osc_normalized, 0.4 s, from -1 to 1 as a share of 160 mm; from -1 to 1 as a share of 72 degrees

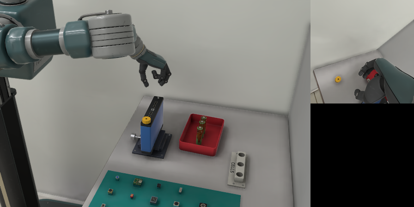R 414 181 941, 1 1 -100, 87 49 1, 36, tips 14 21 124, 24 72 125, 7 73 125, -10 40 66, -21 39 59. Base. Camera 655 -917 1568, -18 83 -54, 98 21 0

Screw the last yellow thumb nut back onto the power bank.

[-0.032, 0.262, -0.429, -0.003, 0.001, 0.040, 0.25, 0.000, 0.000, 0.000, 0.000, 0.000, 0.000, 0.000, 0.000, 0.000, 0.000, 0.000, 0.000, 0.000, 0.000, 0.000, 0.000, 0.000, 0.000]
